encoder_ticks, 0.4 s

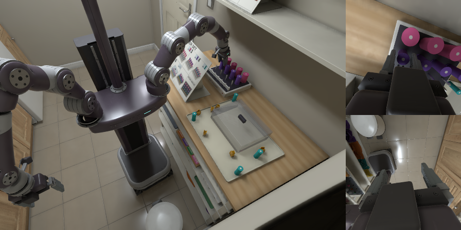R joints 43 14 20 106 0 40 -43, 321 -431 143, 0 0 -100, 0 -100 0, 94. L joints 99 42 20 65 3 36 -10, -24 749 101, -1 30 -96, 100 4 0, 42. Torso joints 722. Base. Camera 705 -101 840, -53 31 -79, 51 86 0
2537,2211,2274,3252,2048,2504,1560,94,3178,2521,2280,2782,2085,2462,1940,42,722,0,0,2048

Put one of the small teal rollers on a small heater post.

2537,2212,2274,3251,2047,2504,1560,94,3147,2442,2279,2831,2083,2492,1942,37,722,0,0,2048
